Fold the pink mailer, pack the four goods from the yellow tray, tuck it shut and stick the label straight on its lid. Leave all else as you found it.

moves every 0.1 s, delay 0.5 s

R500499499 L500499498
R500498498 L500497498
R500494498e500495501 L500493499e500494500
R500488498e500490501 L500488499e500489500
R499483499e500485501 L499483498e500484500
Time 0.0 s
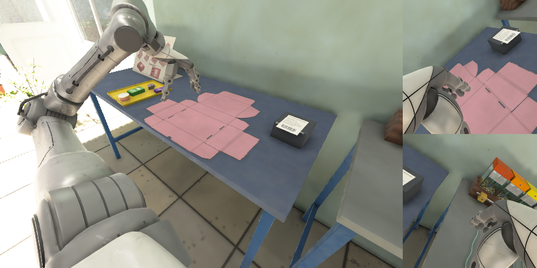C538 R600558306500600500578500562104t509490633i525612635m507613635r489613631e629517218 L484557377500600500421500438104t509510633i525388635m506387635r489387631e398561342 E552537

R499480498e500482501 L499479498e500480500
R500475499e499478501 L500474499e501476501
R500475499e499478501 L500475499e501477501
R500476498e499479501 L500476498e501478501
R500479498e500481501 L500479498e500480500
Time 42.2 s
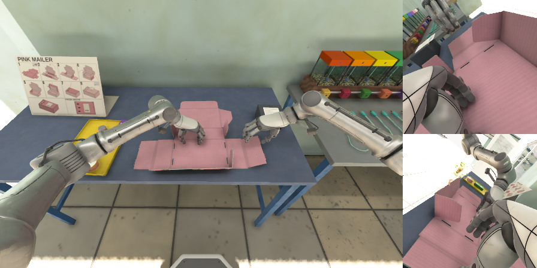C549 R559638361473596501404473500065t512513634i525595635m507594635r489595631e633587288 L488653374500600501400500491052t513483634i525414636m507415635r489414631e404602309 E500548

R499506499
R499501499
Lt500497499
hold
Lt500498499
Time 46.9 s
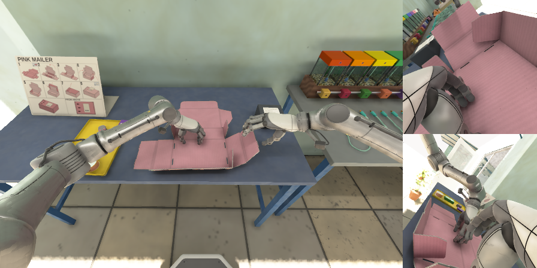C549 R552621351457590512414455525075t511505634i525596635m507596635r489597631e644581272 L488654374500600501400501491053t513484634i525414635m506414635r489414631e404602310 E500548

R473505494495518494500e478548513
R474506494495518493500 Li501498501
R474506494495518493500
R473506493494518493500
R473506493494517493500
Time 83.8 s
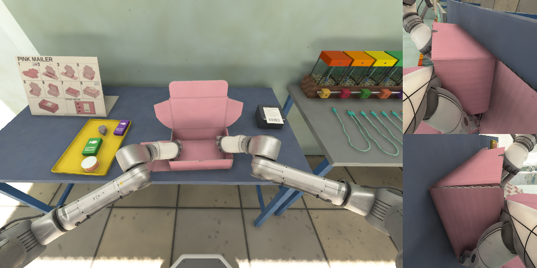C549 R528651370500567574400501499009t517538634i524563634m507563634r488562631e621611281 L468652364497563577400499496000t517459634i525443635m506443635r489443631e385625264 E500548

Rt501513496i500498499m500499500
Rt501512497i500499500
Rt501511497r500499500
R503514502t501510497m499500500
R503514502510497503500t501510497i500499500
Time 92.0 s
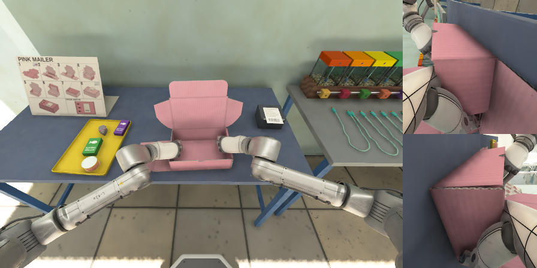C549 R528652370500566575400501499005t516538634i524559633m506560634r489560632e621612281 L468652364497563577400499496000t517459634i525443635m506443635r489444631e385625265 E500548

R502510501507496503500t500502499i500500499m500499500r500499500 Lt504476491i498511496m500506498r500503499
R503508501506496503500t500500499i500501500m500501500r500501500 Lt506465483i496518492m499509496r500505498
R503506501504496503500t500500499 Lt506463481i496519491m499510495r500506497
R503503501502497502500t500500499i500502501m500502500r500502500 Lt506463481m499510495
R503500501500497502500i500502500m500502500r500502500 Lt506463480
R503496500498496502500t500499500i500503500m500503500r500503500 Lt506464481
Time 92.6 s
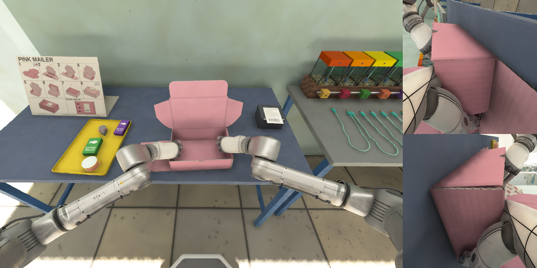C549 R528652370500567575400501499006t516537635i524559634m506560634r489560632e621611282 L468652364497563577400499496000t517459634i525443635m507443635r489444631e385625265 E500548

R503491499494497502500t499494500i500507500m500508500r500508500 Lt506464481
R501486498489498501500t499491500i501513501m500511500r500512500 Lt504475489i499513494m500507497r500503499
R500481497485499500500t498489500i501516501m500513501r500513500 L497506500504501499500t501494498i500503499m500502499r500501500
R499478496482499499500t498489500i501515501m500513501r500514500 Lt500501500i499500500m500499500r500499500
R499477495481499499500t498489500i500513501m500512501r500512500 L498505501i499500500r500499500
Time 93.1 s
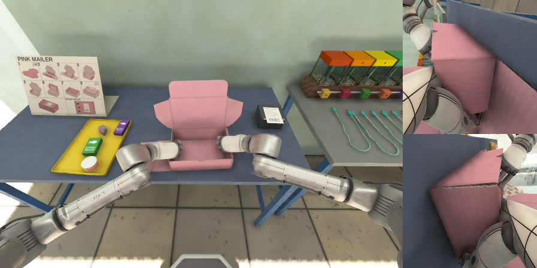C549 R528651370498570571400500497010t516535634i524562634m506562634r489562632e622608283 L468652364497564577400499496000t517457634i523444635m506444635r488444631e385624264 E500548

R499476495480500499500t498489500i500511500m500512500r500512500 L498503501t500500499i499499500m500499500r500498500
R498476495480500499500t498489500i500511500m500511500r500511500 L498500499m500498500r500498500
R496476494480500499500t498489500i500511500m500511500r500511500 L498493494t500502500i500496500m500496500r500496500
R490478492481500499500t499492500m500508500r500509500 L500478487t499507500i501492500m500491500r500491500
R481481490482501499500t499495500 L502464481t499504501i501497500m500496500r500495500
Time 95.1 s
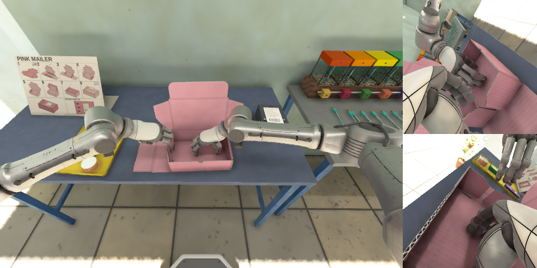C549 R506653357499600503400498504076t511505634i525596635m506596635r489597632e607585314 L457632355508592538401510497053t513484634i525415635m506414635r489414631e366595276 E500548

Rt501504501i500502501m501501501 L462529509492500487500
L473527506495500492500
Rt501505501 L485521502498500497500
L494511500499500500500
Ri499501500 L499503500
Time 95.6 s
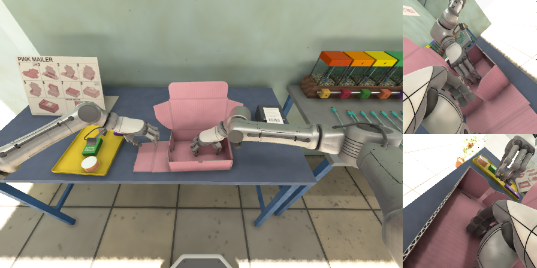C549 R506654358499600504400498504076t511503633i525595635m506596635r489597632e606585315 L442638358524597510403524494053t513484634i525414635m506414635r489414631e363588279 E500548

Rt500507500i499498499m500498499
Rt501513500i499495500m500496499
Rt501517500i499493500m500495500
Rt501516500m500497500
Rt501512500i500495500m500501500 L501499500
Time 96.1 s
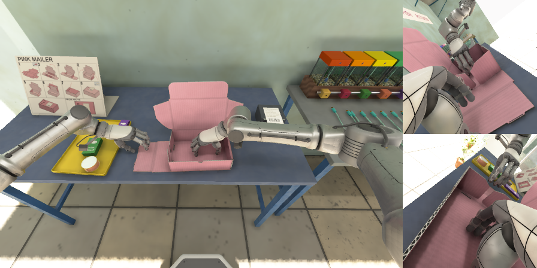C549 R506654358498600504400498504076t511504634i525595636m507597636r489597632e606585315 L432648359534594504406535492053t513484634i525414635m506414635r489414631e366595277 E500548

Rt501509500i500497500 L501499501
Rt500507500i500498500m500502500
Rt500506500m500502500
Rt500505500i500499500
Rt500504501
Ri500500501m500502501 L502503499
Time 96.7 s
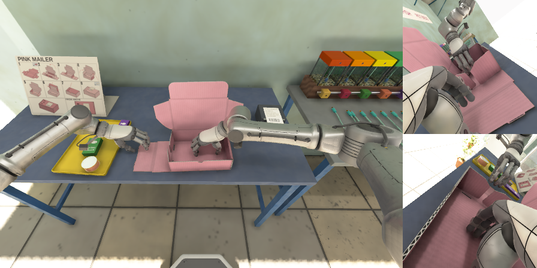C549 R506654358499600504400499504074t511504634i525595635m507593635r489597632e606585315 L432648360534594504406534492053t513484634i525414635m506414635r489414631e366595278 E500548

L503507498
Rt500503500 L505509498
L508506499
L511503500
L513500501
L511499500
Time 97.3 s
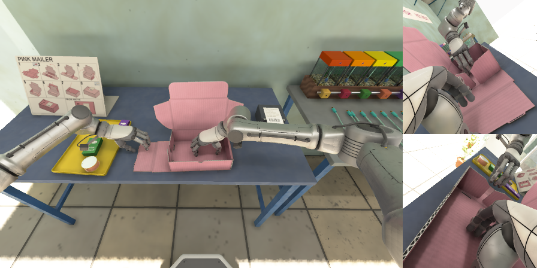C549 R506654358499600504400499504075t511503634i525595635m507594635r489597632e606585315 L433649359534594504406534492053t513484634i525414635m506414635r489414631e367595278 E500548

L508497500
L506493500t501495500
L505487500500501500500t501492500
L507483500500501502500t502490500
L510482501500500504500t502488499
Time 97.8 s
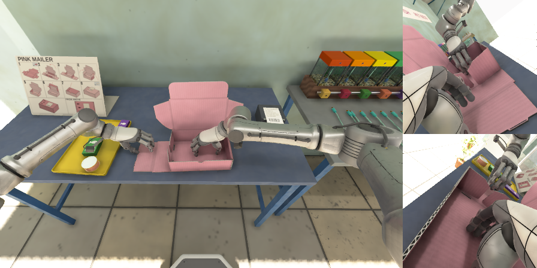C549 R506654358498600504400498504075t511503633i525595636m507595635r489597632e606585315 L437651359533594504406534492057t512487634i525414635m506414635r489414631e368597278 E500548

L513482501500500506500t502486499
L516484501500500508500t503484499
L519486501499500510500t503483499
L521488501499501511500t503482499
L522490501499501511500t503481499
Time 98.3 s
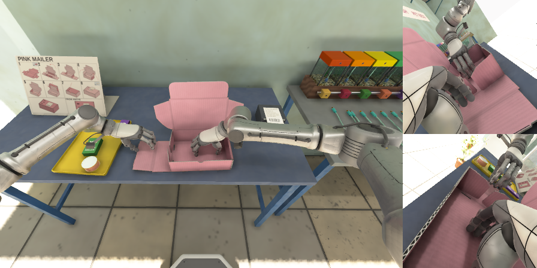C549 R506654358498600504400498504076t511503633i525595636m507595635r489597632e606585314 L439646359531595504405531492061t512492634i525414635m506414635r489414631e367595279 E500548

L521493501499500510500t503481499
L508494499500500503500t503482498
L490495496500500495500i500499500m500499500r500499500
L475499492500500489500t500499500i500496500m500496500r500495500
L469503489501500486500t497516502i500492500m500492500r500492500
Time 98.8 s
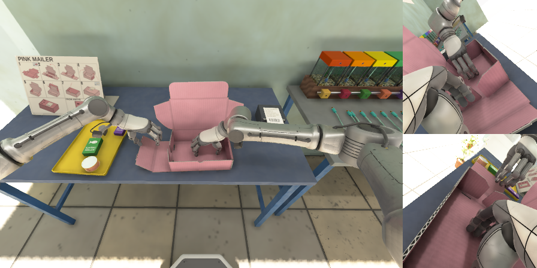C549 R506654358498600504400498504076t511503633i525595636m507595636r489597632e606585315 L446638360513599503401513492058t512489634i525414635m506414635r489414631e368588286 E500548

L471509487501500484500t496522502i500490500m500490500r500490500
L474514487501500484500t497517500i500493500m500493500
L482519489501500487500
L492523493500500491500e503517489
L499522497500500493500e506515497
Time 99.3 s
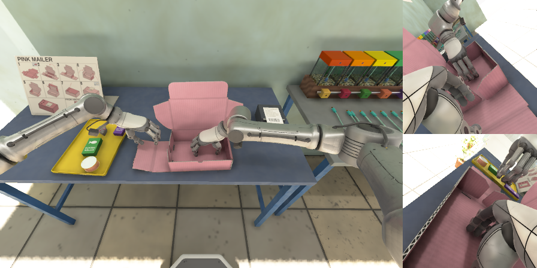C549 R506654358498600504400498504076t511504633i525595636m507596635r489597632e606585314 L443636358516599502402516492046t515474633i525412635m506412635r489411631e366585285 E500548

L501519498500501495500
L501512499500500497500
hold
hold
hold
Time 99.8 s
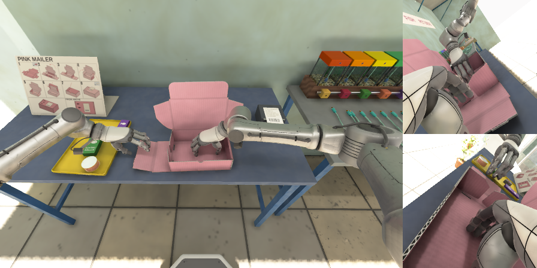C549 R506654358498600504400498504076t511503633i525595636m507595636r489597632e606585315 L434644353539592504408539492074t511494634i525404635m506404635r489403631e362593272 E500548

L502499500500500496500
L504498500501500492500
L508498500501500488500
L513497500501500487500
L520498501501500491500
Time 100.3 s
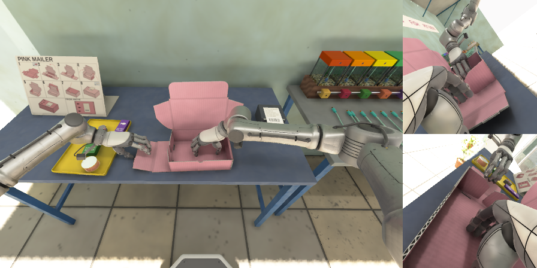C549 R506653358498600504400498504076t511503633i525595636m507595636r489597632e606585315 L434648352542590505410543492074t511494634i525404635m506404635r489403631e364597271 E500548

L526499501
L529499501
L528496501
L522489501500500499500e503499507
L516482500500500497500e500495506
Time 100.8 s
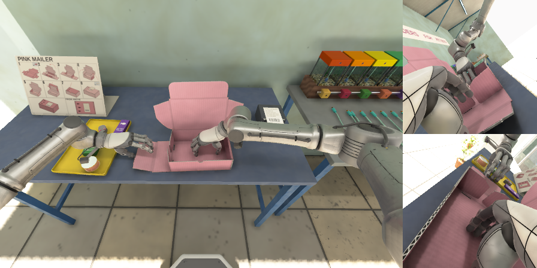C549 R506653358498600504400498504076t511503633i525595636m507595636r489597632e606585315 L439647352557582506419558493074t511494634i525404635m506404635r489403631e367602270 E500548

L513478500500500496500e500497504
L515476500500500495500e502500504
L518476501500500494500t501496501e504503504
L521478501501500493500t501495501e506504505
L523481500501500493500t501494501
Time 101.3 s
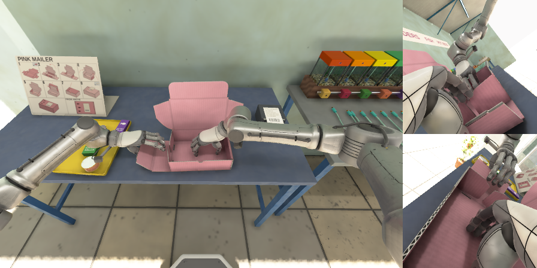C549 R506654358498600504400498504076t511503633i525595636m507595636r489597632e606585314 L452644353559580506420559494076t511496633i525404635m506404635r489403631e370605272 E500548

L524483501501500492500t501493501
L525487501500500492500t501494501
L525490501500500493500t501495500
L517494500501500496500
L505498500503500499500
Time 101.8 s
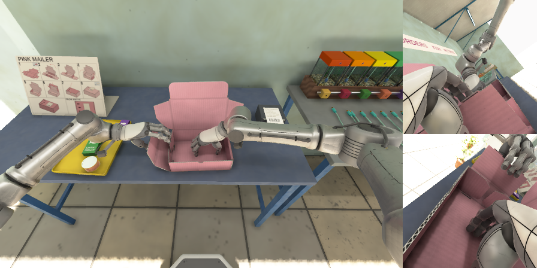C549 R506654358498600504400498504076t511503633i525595636m507595636r489597632e606585315 L460632353566575507426567494078t511498634i525404635m506404635r489403631e371605274 E500548

L489504501507500502500
L476508502511500504500t500499500
L468509504514500504500e491498489
L464506506515500503500i500502500m500502500r500502500
L463501508515500503500i500505500m500505500r500505500
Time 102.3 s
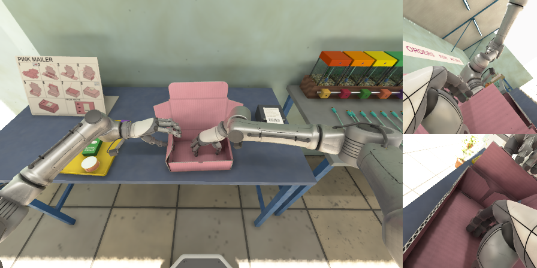C549 R506654358498600504400498504076t511504633i525595636m507595636r489597632e606585314 L471626354573568508432574495072t512492634i525404635m506404635r489403631e375609276 E500548

L462497511514499504500t500501500i500505500
L463492513513499506500t500499500i500501500m500500499r500505500
L465488515512498508500t501490500i500504500m500502500e489484501
L472487513510498508500t500499500i500502500r500501500
L479489510507499506500t500499500
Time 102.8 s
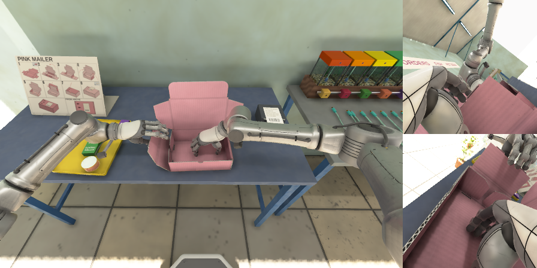C549 R506653358498600504400498504076t511504633i525595636m507595636r489597632e606585315 L456629356569568523428569511071t512491634i525405635m506404635r489404631e372608271 E500548

L489494505504499503500
L496498502
hold
L501500500
hold
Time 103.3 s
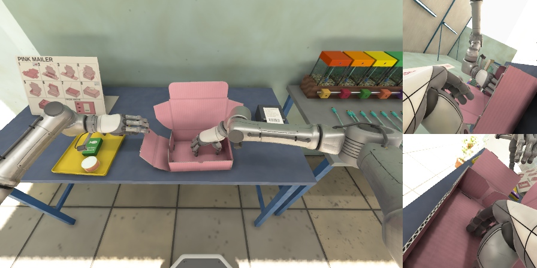C549 R506654358498600504400498504076t511503633i525595636m507595636r489597632e606585315 L438624363561569540421556523061t512487634i525410635m506409635r489409631e367603269 E500548

hold
L501500500
L501501500
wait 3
L497500501503499503500
L493501503507498506500
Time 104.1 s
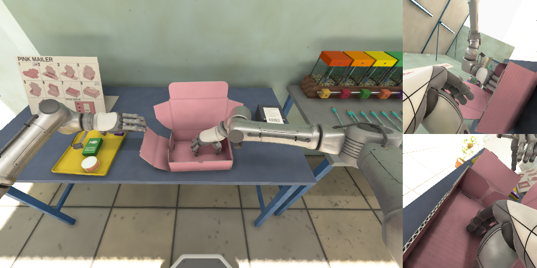C549 R506654358498600504400498504076t511503633i525595636m507595636r489597632e606585315 L436623365559569542420555524062t512488634i525410635m506409635r489409631e366602269 E500548

L489502504510497507500
L486505505511496508500
L486513504508497506500
L489520502504498504500
L499522501e504507499
L508519500e505507502
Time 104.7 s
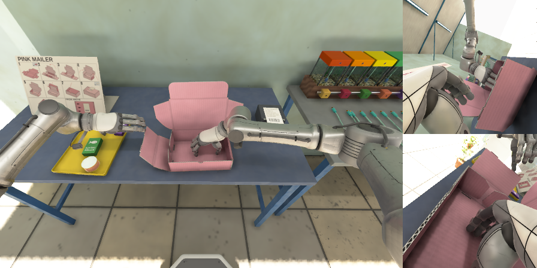C549 R506654358498600504400498504076t511503633i525595636m507595636r489597632e606585314 L434624365556569546417550525062t512488634i525410635m506409635r489409631e366602268 E500548

L519510500500500500500e506507504
L526501501e506505506
L530495501e505502508
L530493501m501500500
L530493501
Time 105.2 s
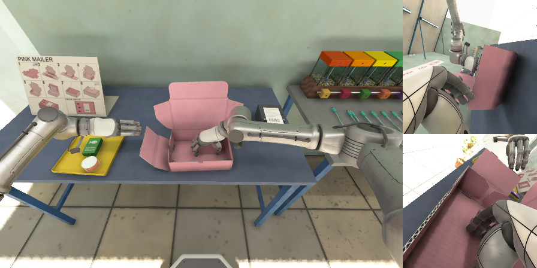C549 R506654358498600504400498504076t511503633i525595636m507595636r489597632e606585315 L428631367547568556412539527062t512488634i525410635m506410635r489409631e366604264 E500548

L531493501m501501500
L531494501
L531497501
L530501501
L530504501i500499500
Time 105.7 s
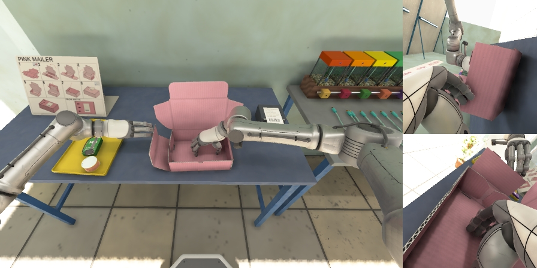C549 R506654358498600504400498504076t511503633i525595636m507595636r489597632e606585315 L440632368548567556412540527062t512488634i525410635m506410635r489409631e368606267 E500548

L528508501e510506510
L525511501500499501500t500499500i500502500m500502500r500502500
L521512499500497504500t501496500i500505500m500505500r500505500
L517511498500495507500i501504500
L514509497500494509500t501496500m500505500r500505500
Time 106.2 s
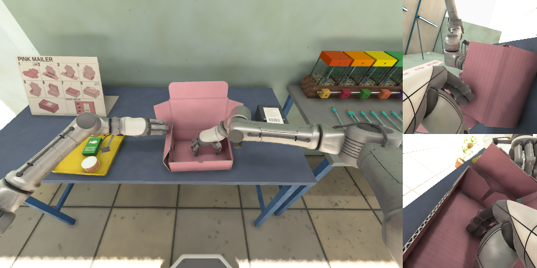C549 R506654358498600504400498504076t511503633i525595636m507595636r489597632e606585315 L456630369548568556412539527061t512488634i525411635m507410635r489409631e372608272 E500548

L512508496500492510500t500501500i501499501m499500500
L510508496500491512500t500493499i500504500m500502499
L508508496500490514500t501484498i500509499m500504499
L506508497500488515500t502477496i499514498m500507499
L505508497500488515500t500502500i501498500m500500501
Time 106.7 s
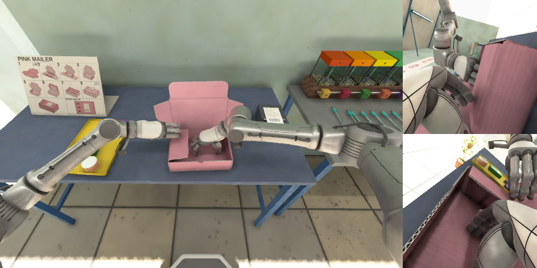C549 R506653358498600504400498504076t511503633i525595636m507595636r489597632e606585315 L468635369542570558409535523054t513486634i524416635m507414635r489413631e376609276 E500548

L505507497500490512500t499505501i501495501
L504506497500492509500t499506501i501492501
L502504499t499504501i501495501
L500502500500499502500t500501500
Lt500499500i500499500
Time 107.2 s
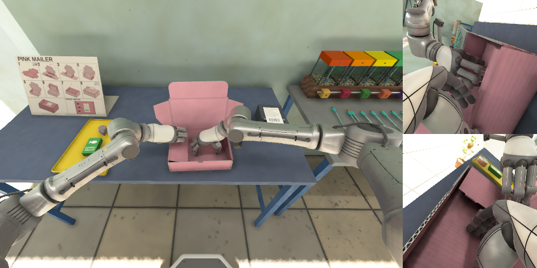C549 R506653358498600504400498504076t511504633i525595636m507595636r489597632e606585315 L472639367515577562401514507040t514477633i524422635m507420634r489416631e382616276 E500548

hold
L500501500t500497500m500502500r500502500
L499504500t501494500m500505500r500505500
L498508500
L498511501t500495499i500503499m500501499r499504500
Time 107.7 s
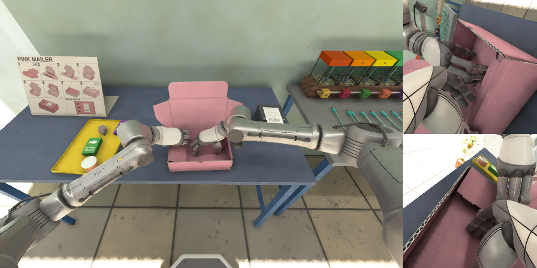C549 R506653358498600504400498504076t511504633i525595636m507596636r489597632e606585315 L472642366498578563400501496051t513483635i525414636m507417636r489416631e388621277 E500548

L498512501t500494498i500505499m500500499
L498512500t500493498i500507499m500501499r500503500
L497511500t500493499m500502500r500503500
L497507500t500493499i500504500m500502500
L497503500t499493499i500504500m500502500
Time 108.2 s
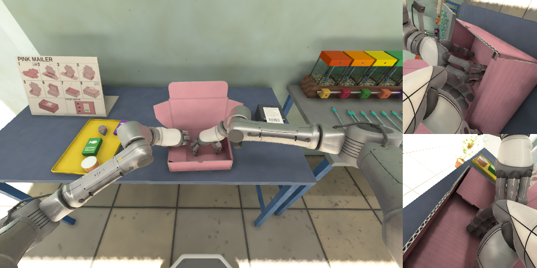C549 R506653358498600504400498504076t511504633i525595636m507596636r489597632e606585315 L472643366498578563400501496045t514479635i525414636m507422636r489420631e388621276 E500548

L497501500t499492499i500505500m500503500r500502500
L497501500t499492499i500506500m500503500
L497501500t499492498i500507499m500504499r500503500
L497501500t498492499i500508499m500504500r500503500
L496500500t498493499i500508499r500503500
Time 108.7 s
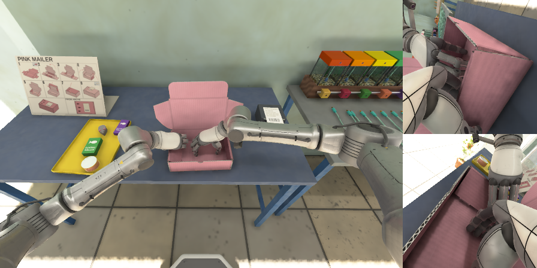C549 R506653358498600504400498504076t511504633i525595636m507596636r489597632e606585315 L470648366498578563400500496035t515473633i524420635m507423635r489424631e388622274 E500548

L496500500t498493498i499508498m500504499
Lt498491497i499508498m500504498
L498500500t497491497i499509498m500505498
Lt497489497i499511498m500507499r500501500
Lt497488496i499512497m500507498r500502500
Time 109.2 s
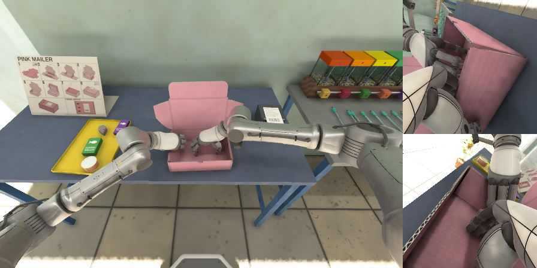C549 R506653358498600504400498504076t511504633i525595636m507596636r489597632e606585315 L469649366498578563400500496025t516467633i525424635m506427634r489427631e387622273 E500548

Lt497487496i499513497m500508498r500503500
L499501500t497485495i499514496m499509497r500503500
L499503500503500501500t497484495i499515496
L499505499506500501500t497483494m499510497
L498507499507499501500t497482494i499515496
L498509500506499501500t497480493i499516496
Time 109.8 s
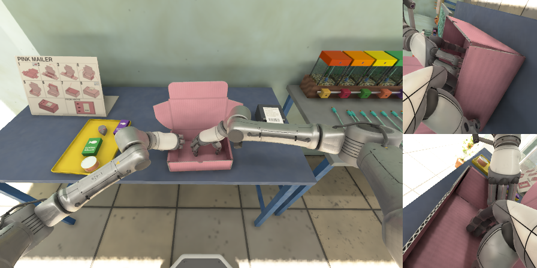C549 R506653358498600504400498504076t511504633i525596636m507596636r489597632e606585315 L468649366498578563400501496019t516463632i525426635m507429635r489430631e386621273 E500548

L498511500506500501500t497479492i498516495m500510496
L498512500506500501500t497479492
L497513501506500501500t502477491i498515496m500508497
L497513501504499501500t502476491
L497513501502499502500t502476490
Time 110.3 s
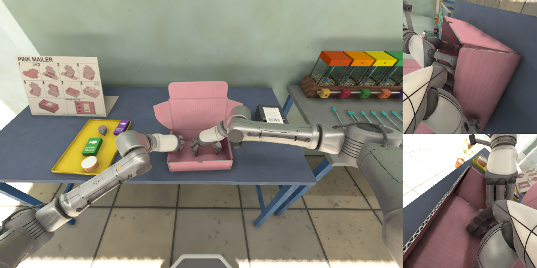C549 R506653358498600504400498504076t511504633i525596636m507596636r489597632e606585315 L468649366497573568400501496018t516463633i525427635m506430635r489433631e387624270 E500548

R502510499499500499500 Lt502476491
Lt502476491
Lt502477491
L497511502t502476491
L497510502498500501500t502476491
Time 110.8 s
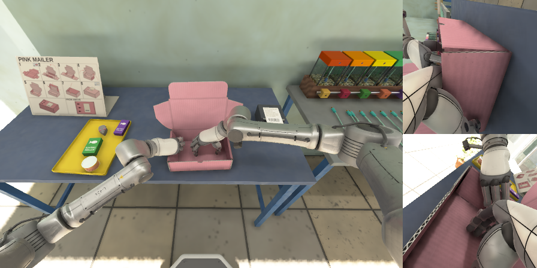C549 R506654359498600504400498504076t511504633i525596636m507596636r489597632e605585316 L468650367498565576400502496018t516464633i523428634m506431635r489433631e388628265 E500548

L497509502497500501500t502476491
L497508501497499501500t502476491
L497506501497499501500t502476491i500515496
L498505501497499501500t502477491
L498505501497500502500t502477491
L498505500t502477491
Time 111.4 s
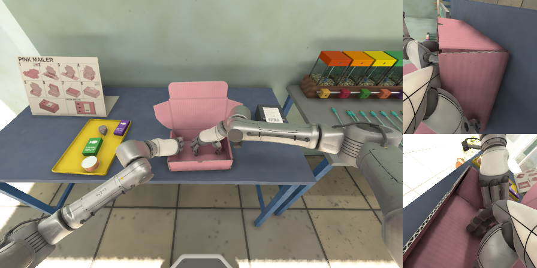C549 R506653359498600504400498504076t511504633i525596636m507596636r489597632e605585316 L468650367498564577400501496018t516464633i523427635m506431635r489433631e389628264 E500548

Lt502477491
L498505500499499501500t502477491
Lt502477491
Lt502477491
L498507500500500501500t502477491
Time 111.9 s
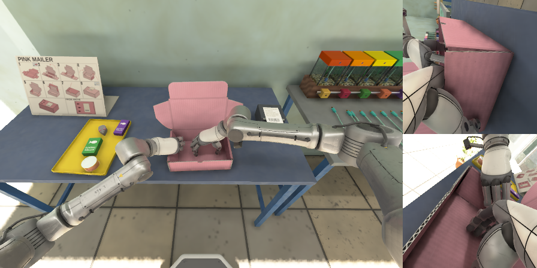C549 R506653358498600504400498504076t511504633i525596636m507596635r489597632e606585315 L468650366498567574400501496018t516463633i524427635m506430635r489433631e388627266 E500548

L498510501502500501500t502477491
L498512501503500501500t502477491
L497513501502499501500t502477491
L497513501501499502500t502477491
Lt502477491
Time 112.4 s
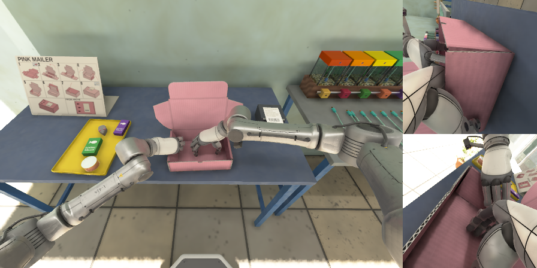C549 R506653358498600504400498504076t511504633i525596636m507596635r489597632e605585315 L468650366497567574400501496018t516463633i524427635m506430635r489433631e388627266 E500548

Lt502477491
Lt502477491
Lt502480493i500513497m500507498
L497513502t501486495i500510498m500505498
L497515502500500502500t500490497i500507499m501504499
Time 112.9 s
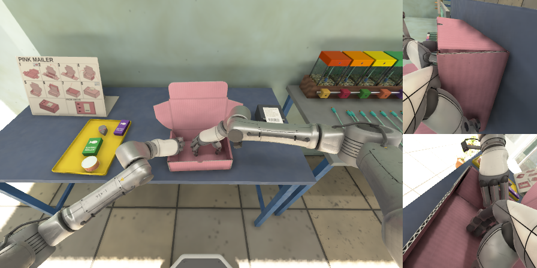C549 R506654359498600504400498504076t511504633i525596636m507596636r489597632e605585316 L468650367498563578400501496018t516463633i524427635m506431635r489433631e389628264 E500548

L497515502t500493498i500506499m501503499
L497515502501499501500t500495499i500505499
L497516502502499501500t500496499i501504499m500503500
L496516502503500502500t500496499m500502500
L496517502504500502500t500497499i501504499
L496518503t500497499i500503499
L496517503505500501500t500497500i500503500
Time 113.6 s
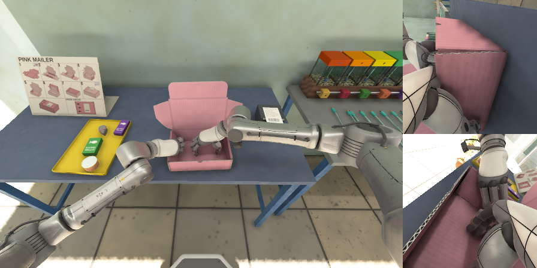C549 R506654359498600504400498504076t511504633i525596636m507596636r489597632e605585316 L468651367498564577400501496021t516465633i524426635m506430635r489433631e389628264 E500548

Lt500497500
Lt500497500
Lt500497499
Lt500495498i500505499
L495514502505501500500t501486495i499510497m500505498
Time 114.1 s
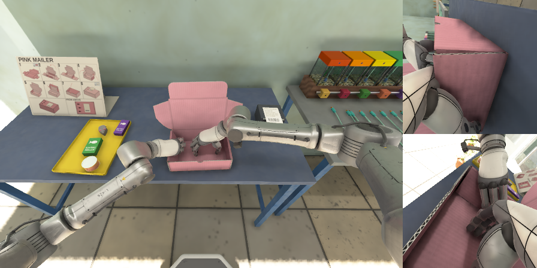C549 R506654359498600504400498504076t511505633i525596636m507597636r489597632e605585316 L468652367497565576400501495023t516467633i524425635m506429635r489433631e389628265 E500548

L495512502504501500500t502476491i499515496m500508497e504506489
L495509502503501500500t502474490i499517495m500509497e503505490
L495507501503501500500t502474490e500502494
L496505501502501500500t502475490
L496503501500501500500t502475491
L496501500499501500500t502475491
L496499500499501500500t502476491
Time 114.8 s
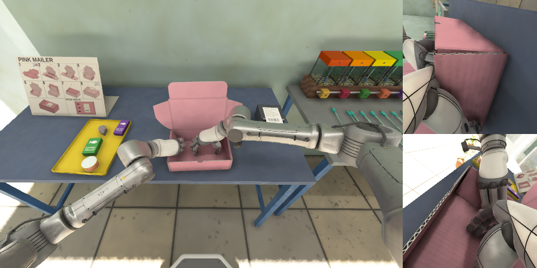C549 R506654359498600504400498504076t511505633i525596636m507597636r489597632e605585316 L468652367496566575400500495022t516466633i524426635m506430635r489433631e390629265 E500548

L497499500t502476490r500505498
Lt502477490m500510496
Lt502477490
Lt502478491r500503499
Lt502478491
